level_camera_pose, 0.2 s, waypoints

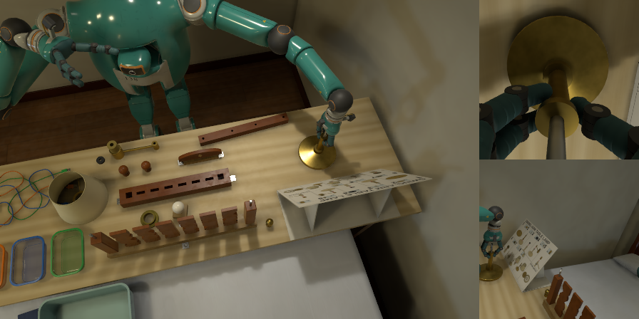R -362 671 586, 92 7 -38, -34 -32 -88, 126, tips 0 -75 146, 12 74 147, -12 74 147. L 310 1092 605, 0 100 0, 19 0 -98, 12, tips 0 16 145, 12 -14 146, -12 -13 146. Base. Camera 1217, 0 90 43, 100 0 0
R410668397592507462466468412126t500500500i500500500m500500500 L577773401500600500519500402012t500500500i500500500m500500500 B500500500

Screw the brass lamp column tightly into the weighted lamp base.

R409668397 L577773401501600500469500405000t500487495i500510496m500508497
